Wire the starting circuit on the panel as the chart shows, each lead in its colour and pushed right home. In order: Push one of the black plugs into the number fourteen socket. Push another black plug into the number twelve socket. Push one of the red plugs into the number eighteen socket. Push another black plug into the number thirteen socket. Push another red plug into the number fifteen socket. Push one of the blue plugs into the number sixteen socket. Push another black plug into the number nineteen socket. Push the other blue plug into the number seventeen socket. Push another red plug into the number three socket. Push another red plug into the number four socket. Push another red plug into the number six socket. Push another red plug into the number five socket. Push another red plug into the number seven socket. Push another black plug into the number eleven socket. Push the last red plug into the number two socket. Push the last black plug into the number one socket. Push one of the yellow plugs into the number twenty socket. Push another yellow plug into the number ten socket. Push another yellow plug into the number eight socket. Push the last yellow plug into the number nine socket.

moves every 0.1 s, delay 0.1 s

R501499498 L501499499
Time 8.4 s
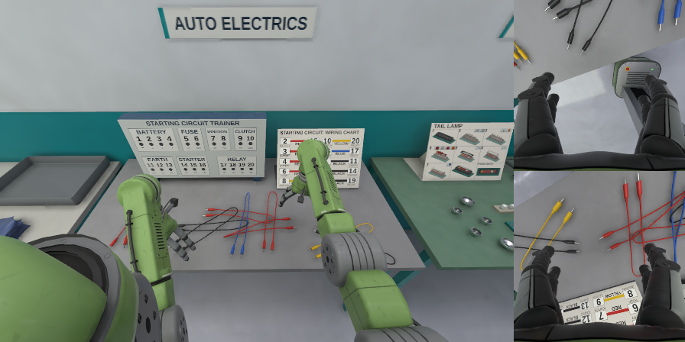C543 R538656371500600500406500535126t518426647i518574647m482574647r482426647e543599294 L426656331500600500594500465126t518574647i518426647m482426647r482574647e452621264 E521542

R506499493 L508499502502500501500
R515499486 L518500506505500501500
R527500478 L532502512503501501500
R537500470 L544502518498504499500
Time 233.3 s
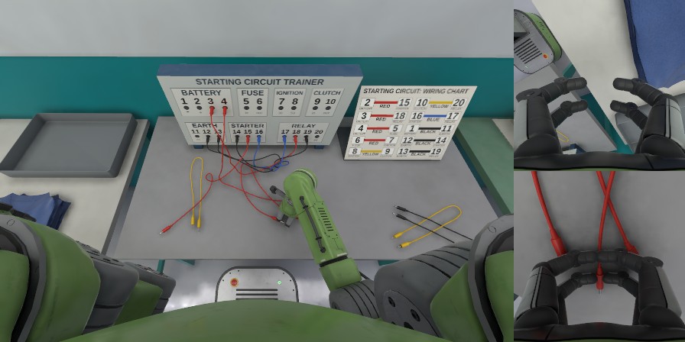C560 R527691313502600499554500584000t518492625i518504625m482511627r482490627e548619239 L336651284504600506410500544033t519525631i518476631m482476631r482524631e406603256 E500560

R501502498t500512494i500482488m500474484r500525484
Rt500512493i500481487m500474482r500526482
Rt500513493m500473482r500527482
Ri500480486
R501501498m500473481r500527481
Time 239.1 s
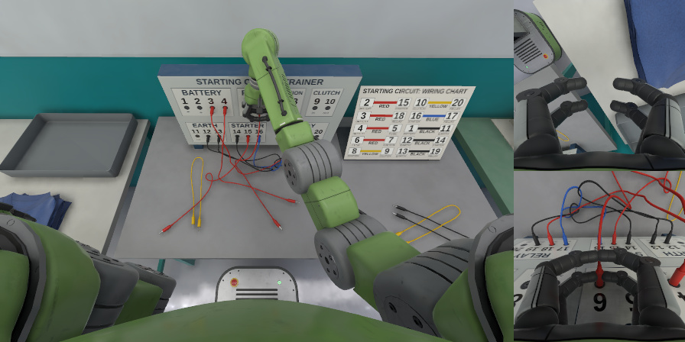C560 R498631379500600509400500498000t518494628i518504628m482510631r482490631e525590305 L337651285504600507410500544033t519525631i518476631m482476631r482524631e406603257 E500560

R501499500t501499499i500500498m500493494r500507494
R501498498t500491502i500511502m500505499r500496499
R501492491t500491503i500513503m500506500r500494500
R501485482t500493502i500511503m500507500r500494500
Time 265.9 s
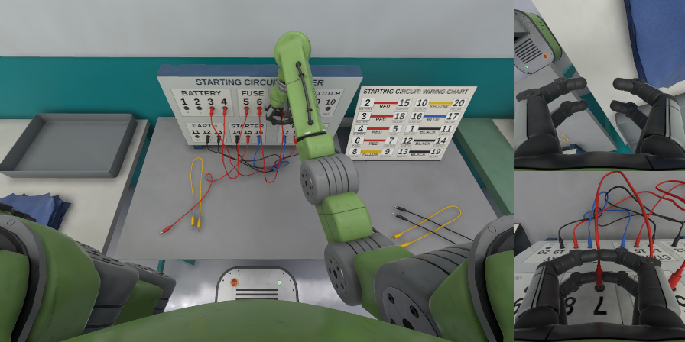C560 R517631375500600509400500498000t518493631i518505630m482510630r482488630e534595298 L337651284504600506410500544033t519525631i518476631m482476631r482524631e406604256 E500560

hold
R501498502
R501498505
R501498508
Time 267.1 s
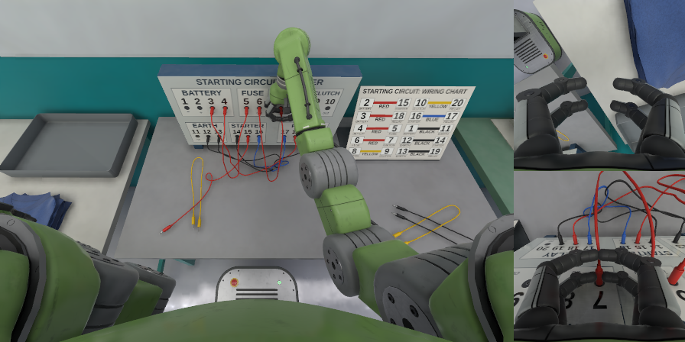C560 R517631379500600509400500498000t518493631i518505630m482510630r482488630e534594303 L337651285504600507410500544033t519525631i518476631m482476631r482524631e406604258 E500560

hold
R501499503t500515488i500477483m500478484r500523484
R501499500t500505494i500490492m500488492r500513492
R501500499t500494499i500506499m500501499r500500499
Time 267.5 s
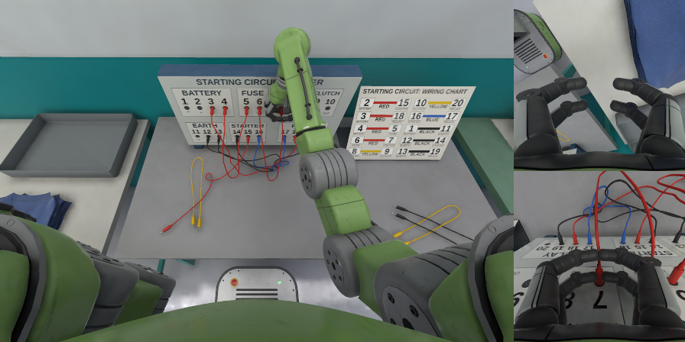C560 R517631378500600509400500498000t518493631i518505630m482510630r482488630e534594302 L337651285504600507410500544033t519525631i518476631m482476631r482524631e406604257 E500560

R500498497t500491500i500511501m500506501r500496501
R501491490t500491501i500512501m500507501r500495501
R501484480501500500500t500495501i500509502r500495502
R501479465505499501500i500503501m500502501r500498501
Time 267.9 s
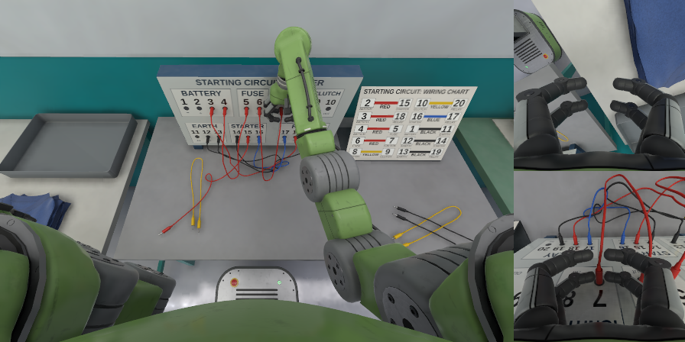C560 R517629375500600510400500498015t518484631i518515630m482515630r482485630e534593299 L337651284504600506410501544033t519525631i518476631m482476631r482524631e406604255 E500560

R502479452509498502500
R508482442511495503500i500499500m500499500
R518488441511493502500e515528443 Le499499501
R537494458510491499500
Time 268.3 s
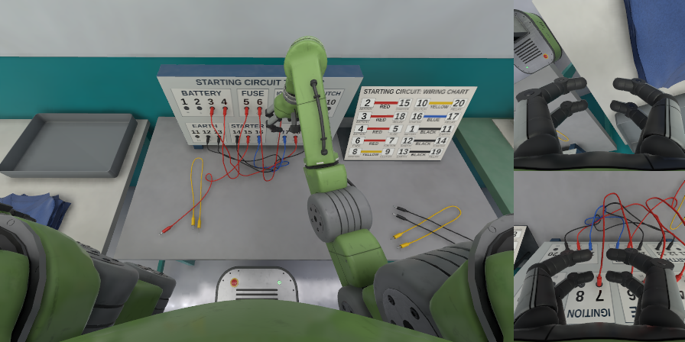C560 R519621357496597523400497493017t518483631i518517631m482516631r482484631e538598281 L337651284504600506410501544033t519525631i518476631m482476631r482524631e406603256 E500560

R554500480509490497500t500498500i500502500m500503500r500497500
R563507499501489495500t500492500i500508500m500508500r500492500
R565517506492489494500m500508500
R562525509488488494500
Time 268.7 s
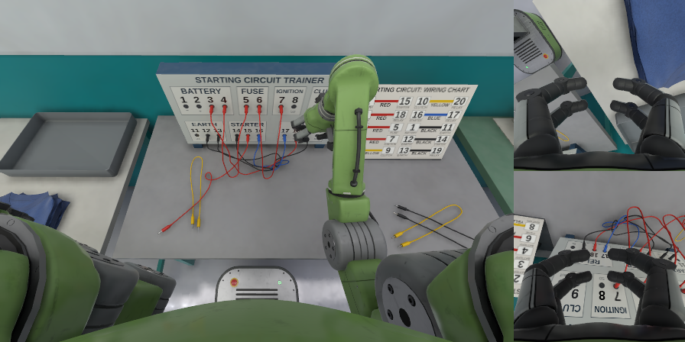C560 R540620351496595530402502479026t518479631i518521631m482521631r482479631e545607269 L336649284504600507410500544033t519525631i518476631m482476631r482524631e406602257 E500560

R559531507487488495500e517495518
R557535504487487497500e518493516 Le500499500
R556537500489487499500
R556537492493487500500
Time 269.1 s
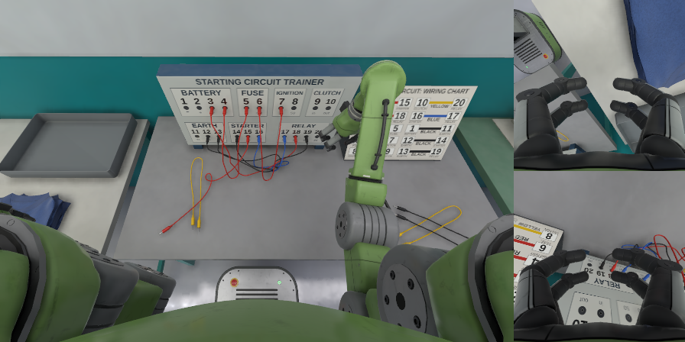C560 R563634353496599512408501462033t518475631i518525631m482524631r482476631e552605276 L336651284504600506410501544033t519525631i518476631m482476631r482524631e406603256 E500560

R556535485497486499500
R554531475500486499500
R551528468501486499500
R550526462500487499500
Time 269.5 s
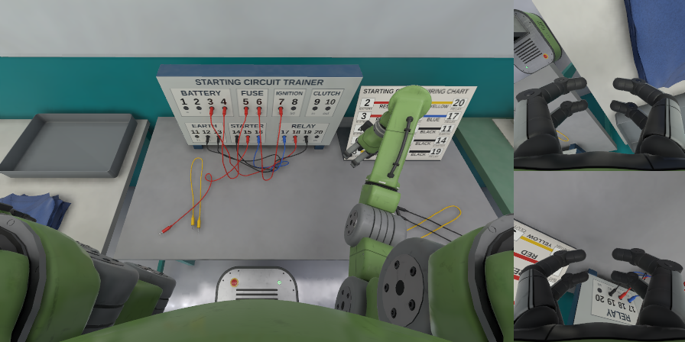C560 R584648346494600506417499444033t518475631i518525631m482524631r482476631e560611276 L336651284504600506410500544033t519525631i518476631m482476631r482524631e406603256 E500560

R549525461500487499500
R549525461500487499500
R549525461500488499500
R549524461500488499500
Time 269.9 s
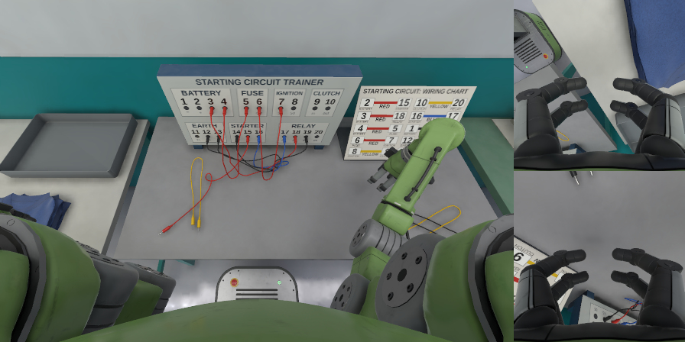C560 R605659331494600506429500430033t518475631i518525631m482524631r482476631e565620269 L336651284504600507410500544033t519525631i518476631m482476631r482524631e406603256 E500560

R549524461500489498500
R548525461499490498500
R546526463499491499500
R540526469500492499500
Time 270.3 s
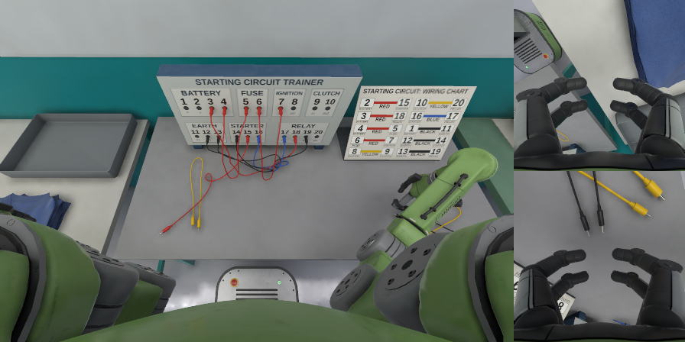C560 R624669316493600504440500420033t518475631i518525631m482524631r482476631e571626265 L336651284504600506410500544033t519525631i518476631m482476631r482524631e406603256 E500560

R532525476500494499500
R523521484
R515515490
R507507495
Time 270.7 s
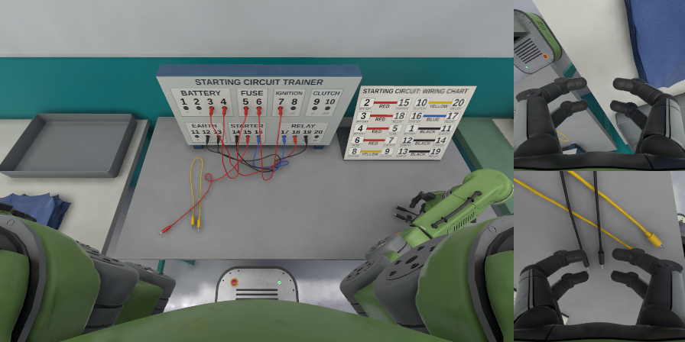C560 R636679307493600504446499416033t518475631i518525631m482524631r482476631e577629263 L336651284504600506410500544033t519525631i518476631m482476631r482524631e405603256 E500560

hold
hold
hold
hold
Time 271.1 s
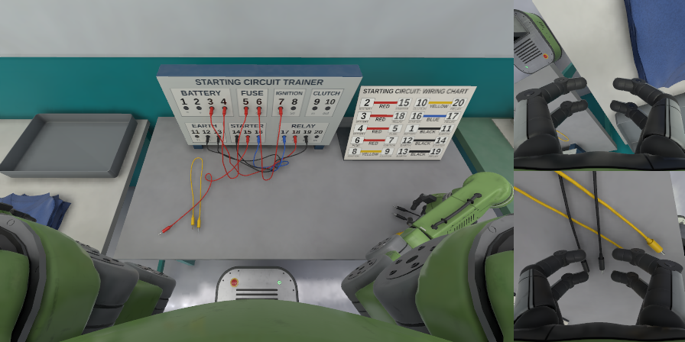C560 R637680306494600504446500416033t518475631i518525631m482524631r482476631e577629263 L336651284504600506410500544033t519525631i518476631m482476631r482524631e406603256 E500560

hold
R500500500
R500500501
hold
hold
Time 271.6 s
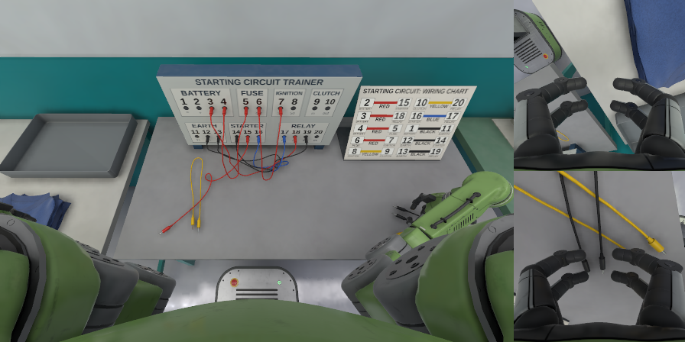C560 R637680307494600504446500416033t518475631i518525631m482524631r482476631e577629263 L336651284504600506410500544033t519525631i518476631m482476631r482524631e406603256 E500560

hold
R499507498504500497500t500505500i500495500m500495500r500505500
R498514497507500495500t500506498i500492497m500492497r500508497
R497518497508500495500t500503500i500498500m500498500r500502500
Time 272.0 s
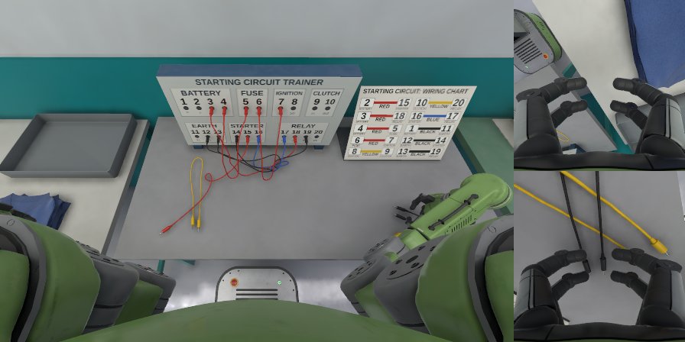C560 R637682307496600507446504416029t518478631i518523631m482522631r482478631e576630262 L336651284504600506410500544033t519525631i518476631m482476631r482524631e406603256 E500560

R497516498508500495500t500501499i500496498m500497498r500504498
R498514498505500496500t500506497i500488495m500489495r500512494
R499512498t500499500i500500501m500500501r500501500
R500509499t500503499i500494498m500493498r500506498
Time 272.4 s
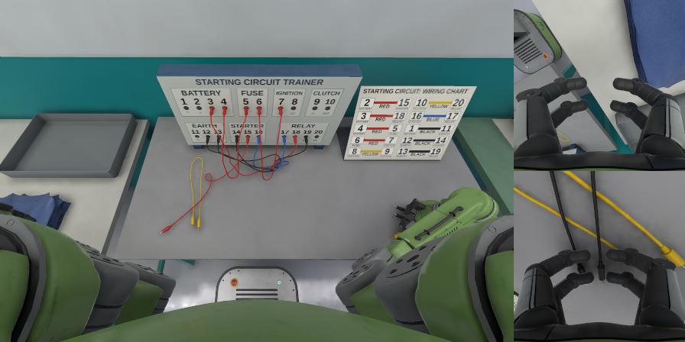C560 R636688307502599515447514417015t518483628i518514627m482514627r482487627e570634258 L336651284504600506410500544033t519525631i518476631m482476631r482524631e406603256 E500560

R500507499t500497503i500506504m500506504r500493504
R499503497i500504502m500504502
R498502495i500506503
R497503493497501503500i500506503
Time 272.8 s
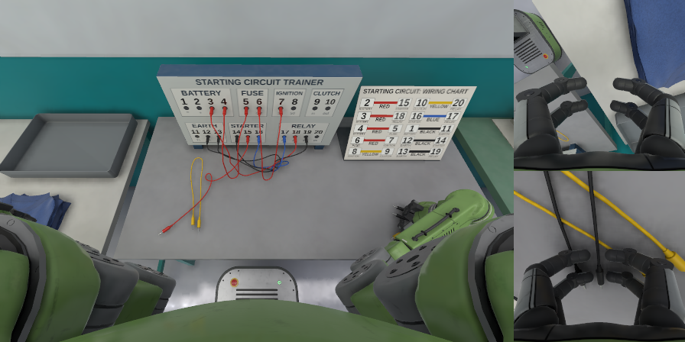C560 R636690306502599515447514417018t518481631i518515628m482518630r482482630e570635257 L336651284504600506410500544033t519525631i518476631m482476631r482524631e406603256 E500560

R497504493494501505500t500504500i500502503m500497500r500503500
R498505495492501506500t500504499i500501502m500497499r500504499
R499506497492500506500t500508497i500494499m500491496r500510496
R499506498t500501500i500502503m500499500r500501500
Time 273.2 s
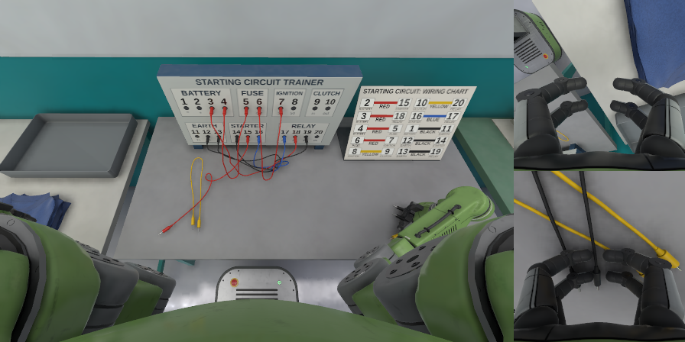C560 R635690305497600507445505416013t518484630i518512628m482516630r482484630e572634259 L336651284504600506410500544033t519525631i518476631m482476631r482524631e406603256 E500560

Rt500504498i500496500m500494498r500505498
R500504499499500501500t500504498i500495499m500493498r500505498
Ri500495500m500493497r500506498
Rt500503499m500494498
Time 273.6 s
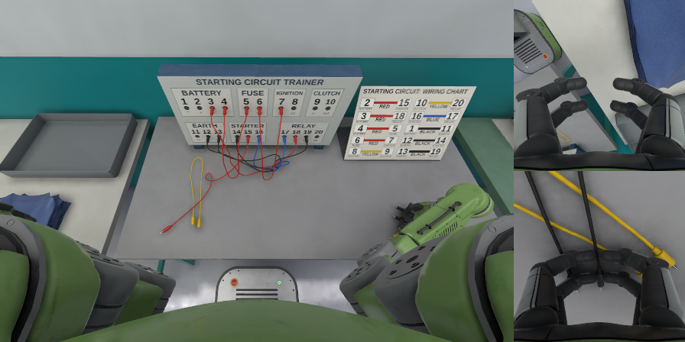C560 R635691304495600504445501416004t518489628i518509626m482512629r482489628e574633260 L336651284504600507410501544033t519525631i518476631m482476631r482524631e406603257 E500560

Rt500503500i500495500m500493497r500507498
Rt500503499i500494499m500492496r500508497
R501504500t500504499i500494499m500490496r500509497
Rt500504498i500493498m500489495r500510496
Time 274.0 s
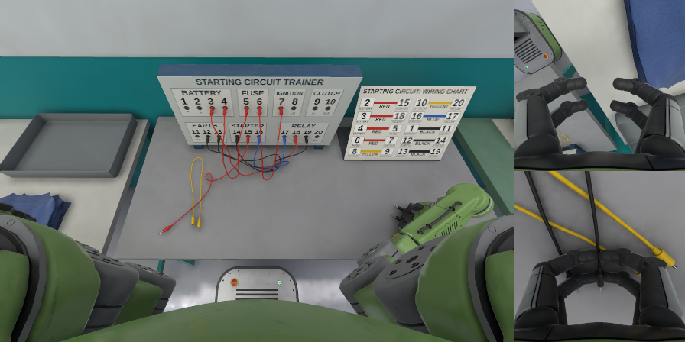C560 R635691304495600504445501416000t518492628i518507626m482512629r482489628e574633261 L336651284504600507410500544033t519525631i518476631m482476631r482524631e406603257 E500560

Rt500505498i500492498m500488495r500511495
Rt500506497i500490497m500487493r500512494
Ri500490496m500486493r500513494
Rt500507496i500488495m500485492r500514493
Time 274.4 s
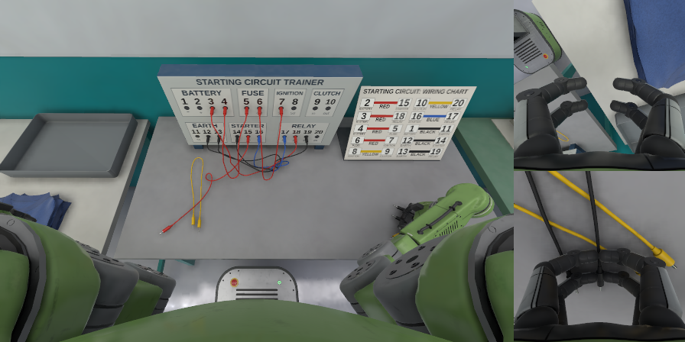C560 R635691304495600504445501416000t518492629i518507627m482512630r482489629e574633261 L336651284504600507410501544033t519525631i518476631m482476631r482524631e406603257 E500560

Rm500484491r500515492
Rt501508495i500487494m500483490r500516491
Rt501509495i500486493m500482490r500517491
Rt500509494i500485492m500481489r500518490
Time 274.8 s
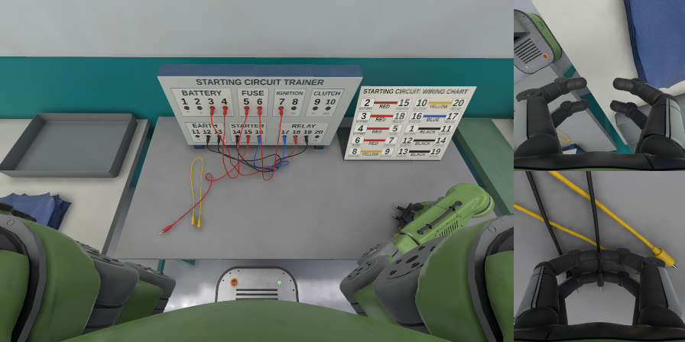C560 R635691304495600504445501416000t518492629i518507627m482512630r482489629e574633261 L336651284504600507410501544033t519525631i518476631m482476631r482524631e406603257 E500560

Rt500510493m500480488r500518489
R501503500i500484491m500479487r500519488
R501493500t500511493i500483491r500520488
R500480500t500512492i500482490m500478486r500521487
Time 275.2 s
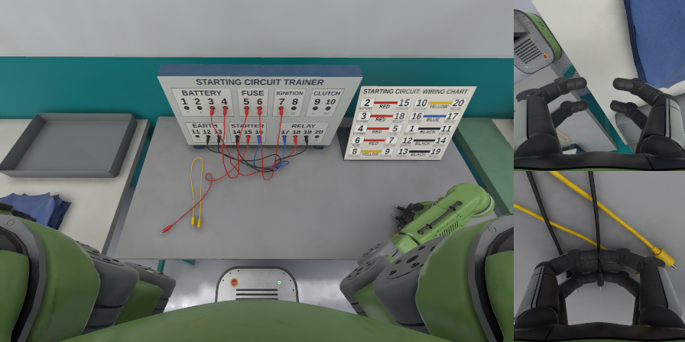C560 R635691304495600504445501416000t518492629i518507628m482512630r482490630e574633261 L336651284504600507410501544033t519525631i518476631m482476631r482524631e406603257 E500560

R498462502500502500500i500481488m500477484r500522485
R492452505500504501500t500514489m500476483r500523484
R477456515500505501500t500515489i500480486m500475482r500524483
R462467527500506501500r500525483
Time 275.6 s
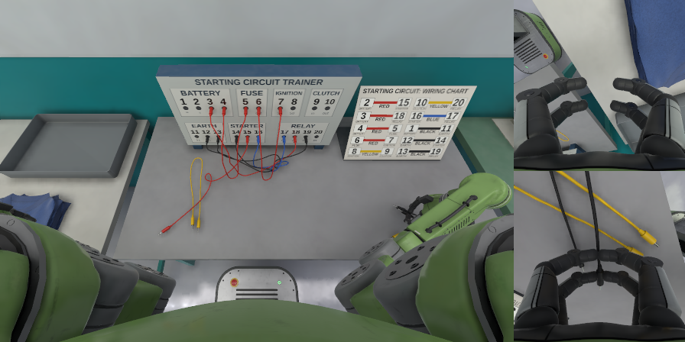C560 R632675306495600504442501418000t518492630i518506629m482511631r482489630e573630261 L336651284504600506410500544033t519525631i518476631m482476631r482524631e405603256 E500560

R452479536500507501500t500516488i500479485m500474481r500525482
R450485539500507501500i500478484m500473480r500526481
R449489539500508501500t500517487i500477483m500472479r500527480
R448490538500509501500t500517486i500476482m500472478r500528479
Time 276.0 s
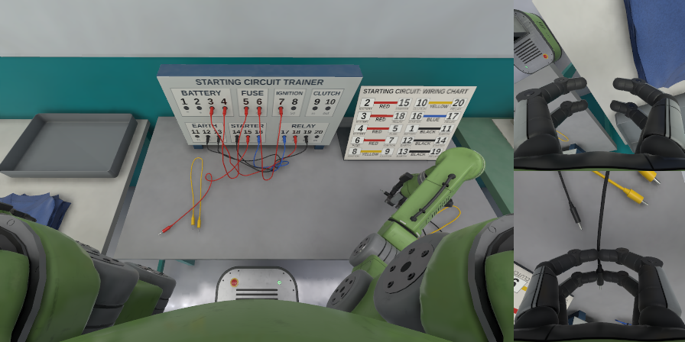C560 R614667320496600505435501424000t518492631i518506629m482511631r482490631e567627263 L336651284504600506410500544033t519525631i518476631m482476631r482524631e406603256 E500560

R447490538501509502500t500518485i500476481m500471477r500528478
R448489538501509502500i500475480m500470476r500529477
R448489539501509501500
R448488538501510501500
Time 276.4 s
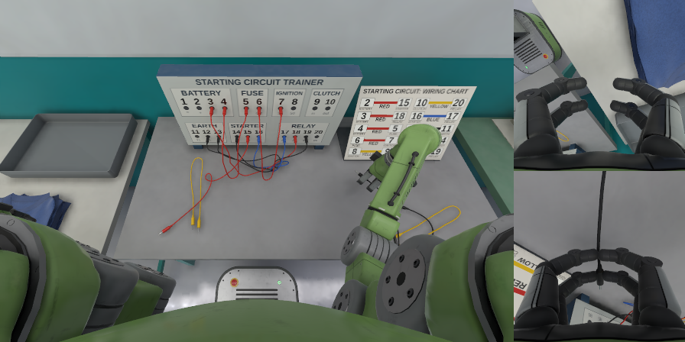C560 R592663336496600506426501433000t518492631i518506629m482511632r482490631e561624266 L336651284504600506410500544033t519525631i518476631m482476631r482524631e406603256 E500560

R447483534501510501500
R448476528501510501500
R450466517501510501500t500519485
R453458505501511502500
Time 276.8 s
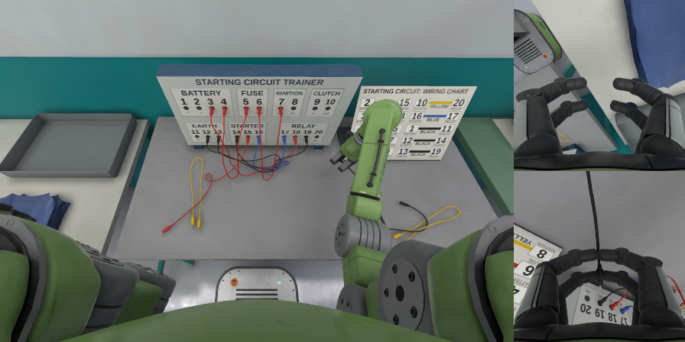C560 R570655349497600507417501444000t518492631i518506629m482511632r482489631e555618273 L336651284504600506410500544033t519525631i518476631m482476631r482524631e406603256 E500560

R457452494504511501500
R460449488508510501500
R458455483511510502500
R453465481511510503500e488496473
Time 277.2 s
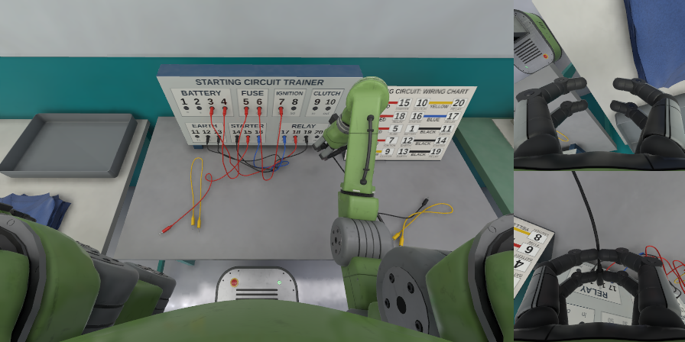C560 R553636347498599516409505458000t518492631i518506629m482511632r482489631e550609269 L336651284504600506410500544033t519525631i518476631m482476631r482524631e406603256 E500560

R446482480507510504500
R442498480501509505500
R442512480496509505500
R443521480494509504500
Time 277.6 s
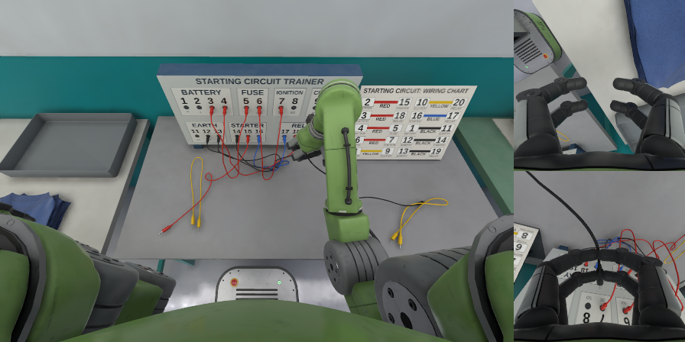C560 R530629339496597524404503471000t518492631i518506629m482511632r482489631e545607260 L336651284504600506410500544033t519525631i518476631m482476631r482524631e406603257 E500560

R443525480492509502500
R443524480492508501500
R443524480493508500500
R443524480494508499500
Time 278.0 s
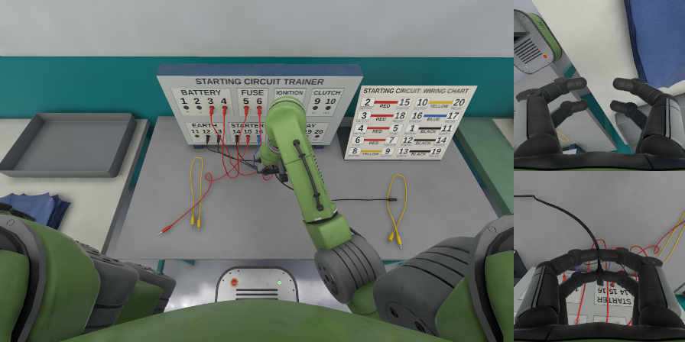C560 R506639331497599514401500484000t518492631i518506629m482511632r482489631e541606258 L336651284504600506410500544033t519525631i518476631m482476631r482524631e406603256 E500560

R443526480496508499500
R445528481498507501500
R452531483500506501500
R459532485500505501500
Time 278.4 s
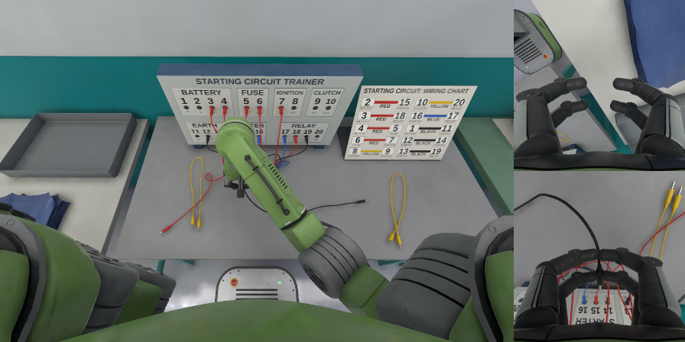C560 R484650323501600510400501495000t518492631i518506629m482511632r482489631e533606260 L337651284504600506410500544033t519525631i518476631m482476631r482524631e407603256 E500560

R470529488
R480524492500501502500
R491514496501501502500
hold
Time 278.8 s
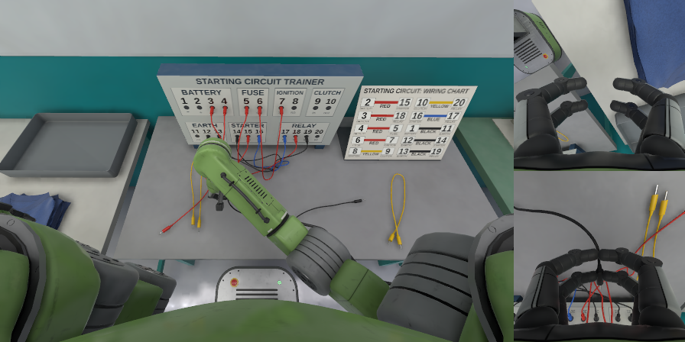C560 R472661319501600509400501499000t518492631i518506629m482511632r482489631e528610261 L337651284504600506410500544033t519525631i518476631m482476631r482524631e407603256 E500560

Re498512502
Re497512503
hold
R501500499
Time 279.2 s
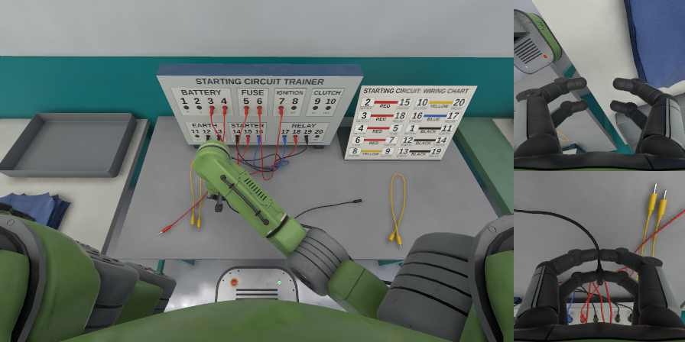C560 R472661319500599510400500499000t518492631i518506629m482511632r482489631e528612261 L337651284504600506410500544033t519525631i518476631m482476631r482524631e406603256 E500560

B500501500
B500507500
B500518500
B500530500
B500540500
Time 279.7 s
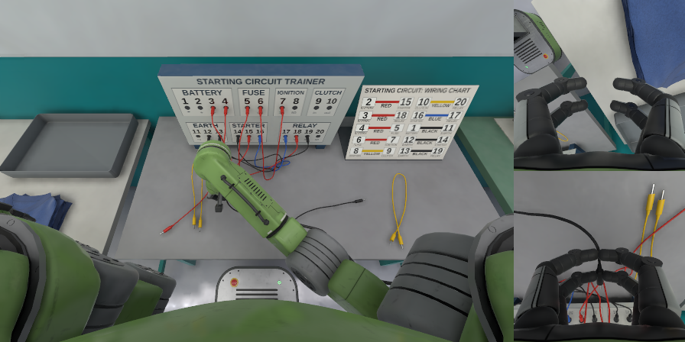C560 R471661319499599510400499499000t518492631i518506629m482511632r482489631e526612261 L336650284503600506410500544033t519525631i518476631m482476631r482524631e404603256 E500560

B499547500
B499551500
Re498505502 B500550500
B500544500
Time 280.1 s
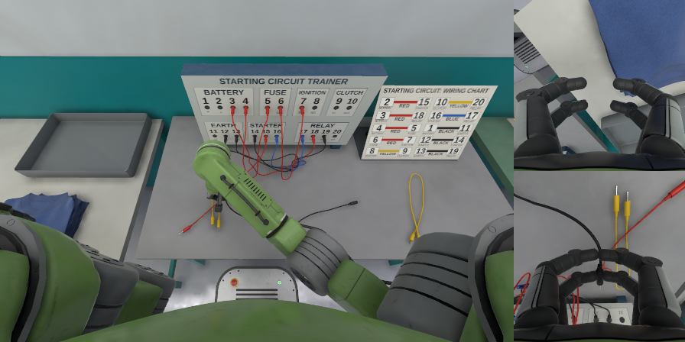C560 R472662319500599510400500499000t518492631i518506629m482511632r482489631e528612261 L337651284504600506410501544033t519525631i518476631m482476631r482524631e406603256 E500560

B500536500
B500526500
B500514500
hold
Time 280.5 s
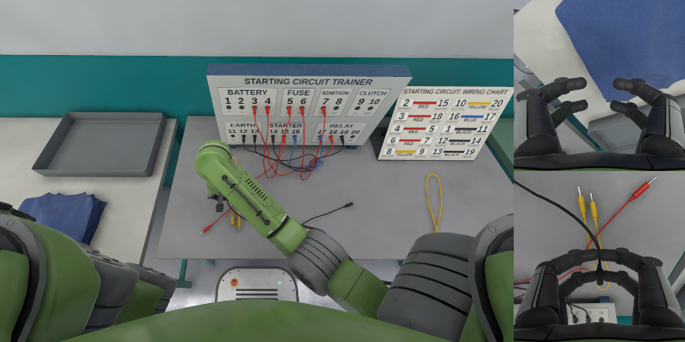C560 R473662319500599510400500499000t518492631i518506629m482511632r482489631e530613261 L338651284504600506410501544033t519525631i518476631m482476631r482524631e409603256 E500560

hold
hold
hold
hold
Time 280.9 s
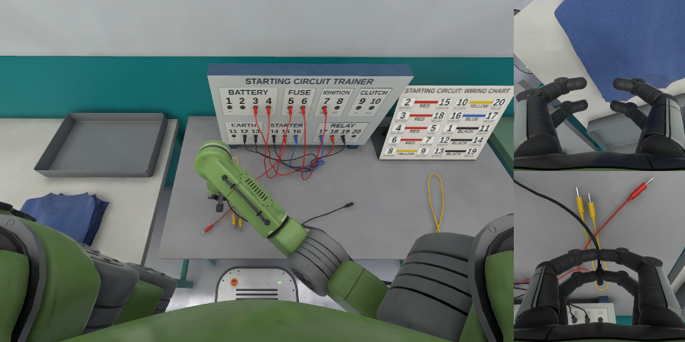C560 R472661319500599510400500499000t518492631i518506629m482511632r482489631e528613261 L337650284503600506410500544033t519525631i518476631m482476631r482524631e406603256 E500560

hold
hold
hold
hold
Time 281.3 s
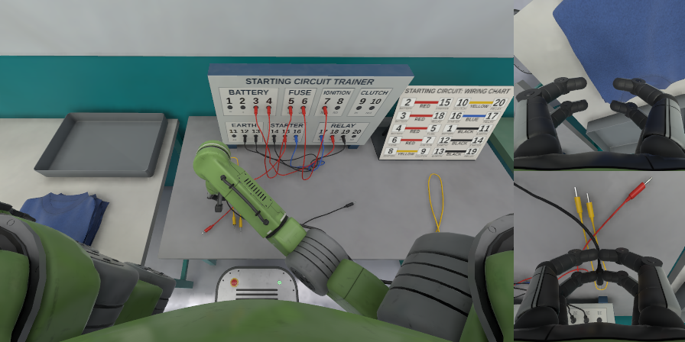C560 R472662319500599510400500499000t518492631i518506629m482511632r482489631e528613261 L337651284504600506410501544033t519525631i518476631m482476631r482524631e407603256 E500560

hold
R501499510
R501498523
R502496538
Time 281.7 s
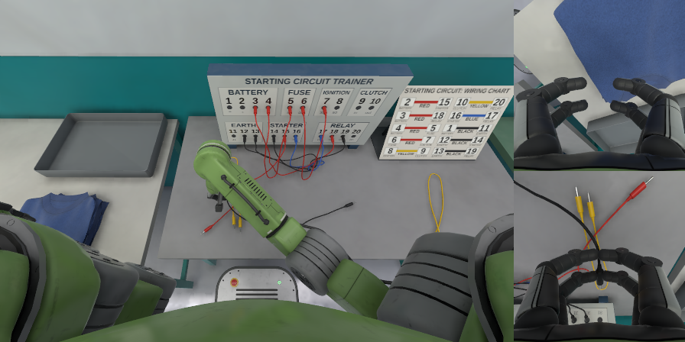C560 R472662320500599510400500499000t518492631i518506629m482511632r482489631e527613262 L337651284504600506410500544033t519525631i518476631m482476631r482524631e406603256 E500560

R504497547
R505499555
R505503559
R503510559
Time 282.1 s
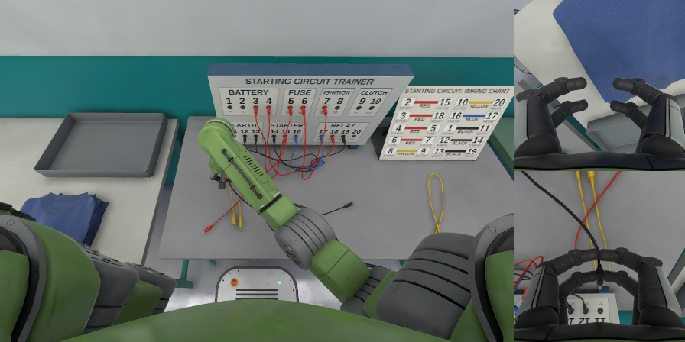C560 R473661339500600509400500499000t518492631i518506629m482511632r482489631e522610274 L337651284504600506410500544033t519525631i518476631m482476631r482524631e407603256 E500560

R502517555501500501500
R502519546
R502516539
R501509528
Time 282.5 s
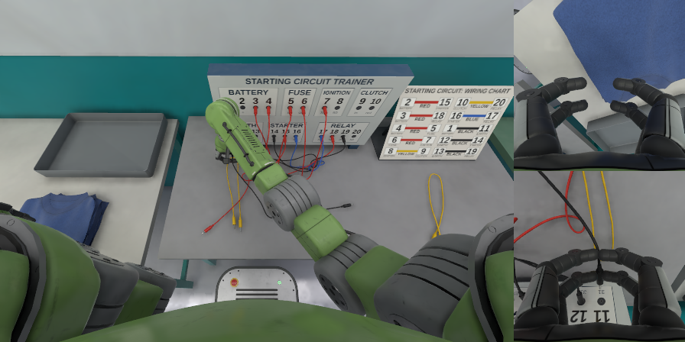C560 R473667361500600508400500499000t518492631i518506629m482511632r482489631e516605291 L337651284504600506410500544033t519525631i518476631m482476631r482524631e407603256 E500560

R501503518
R501500508r500530476
hold
hold
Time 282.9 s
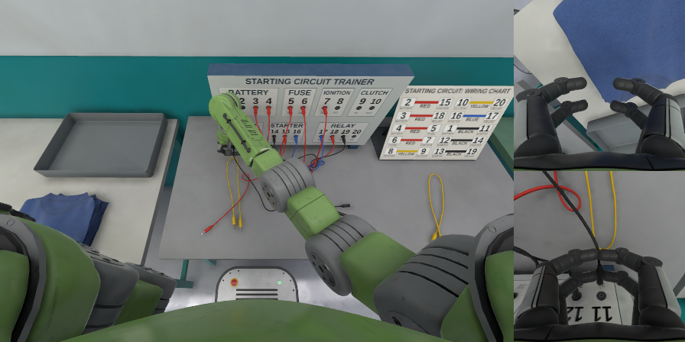C560 R473670370500600509400500499000t518492631i518506629m482511632r482489631e514601298 L337651284504600506410500544033t519525631i518476631m482476631r482524631e407603256 E500560

hold
hold
hold
hold
hold
